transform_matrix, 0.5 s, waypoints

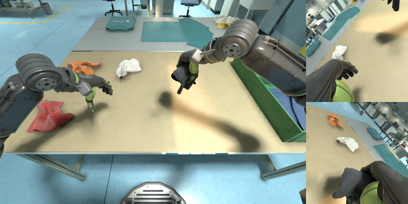R 501 -123 1009, 6 4 -100, 86 51 7, 24, tips 15 27 124, 21 66 125, 4 66 125, -13 67 121, -28 69 109. L 422 199 958, -1 0 -100, -91 41 1, 80, tips 15 1 124, 20 -94 125, 4 -94 125, -13 -95 122, -27 -95 107. Base. Head 0 50. Camera 99 2 1334, 64 0 -77, 0 -100 0
right matrix: -0.507 0.860 0.060 0.501 0.862 0.506 0.039 -0.123 0.003 0.071 -0.997 1.009; gripper: 0.024; thumb: 0.015 0.027 0.124; index: 0.021 0.066 0.125; middle: 0.004 0.066 0.125; ring: -0.013 0.067 0.121; little: -0.028 0.069 0.109
left matrix: -0.412 -0.911 -0.006 0.422 -0.911 0.412 0.003 0.199 0.000 0.007 -1.000 0.958; gripper: 0.080; thumb: 0.015 0.001 0.124; index: 0.020 -0.094 0.125; middle: 0.004 -0.094 0.125; ring: -0.013 -0.095 0.122; little: -0.027 -0.095 0.107
base: 0.000 0.000 0.000
head: 0.001 0.872

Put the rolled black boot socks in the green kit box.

right matrix: -0.507 0.860 0.060 0.501 0.862 0.506 0.040 -0.124 0.004 0.072 -0.997 1.009; gripper: 0.023; thumb: 0.015 0.028 0.124
left matrix: -0.412 -0.911 -0.006 0.422 -0.911 0.412 0.004 0.198 -0.001 0.007 -1.000 0.959; thumb: 0.015 0.000 0.124; little: -0.027 -0.096 0.107
base: 0.001 -0.016 0.002
head: 0.000 0.872
